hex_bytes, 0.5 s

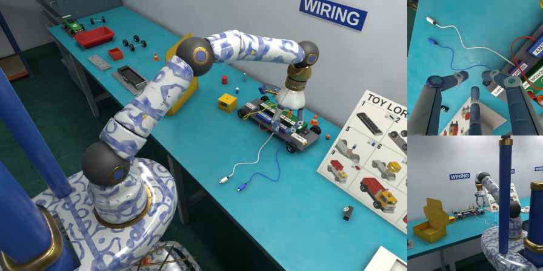R 222 663 722, -17 97 -15, 75 23 62, 30, tips 0 -23 146, 20 11 146, -20 11 146. Base. Camera 790, -4 69 73, 100 5 0

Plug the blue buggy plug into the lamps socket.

75A46BAB3C7A7E77AEC99800800800800800800800800800800800800
